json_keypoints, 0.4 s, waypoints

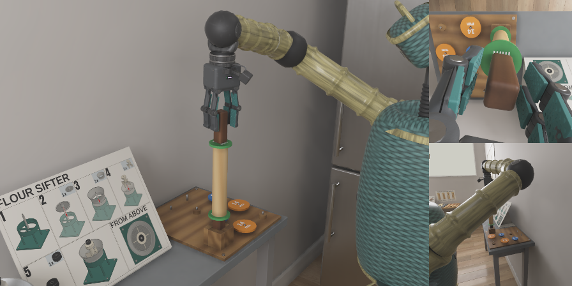R 483 339 1186, 1 0 -100, 36 93 0, 49. Camera -184 1443 1602, 49 -80 -35, -85 -53 1
{"arm": {"points": [481.7, 338.9, 1306.0, 469.9, 306.4, 1185.9, 495.2, 371.1, 1186.0]}}

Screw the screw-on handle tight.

{"arm": {"points": [481.5, 339.5, 1306.2, 475.8, 321.0, 1186.2, 489.4, 357.0, 1186.2]}}
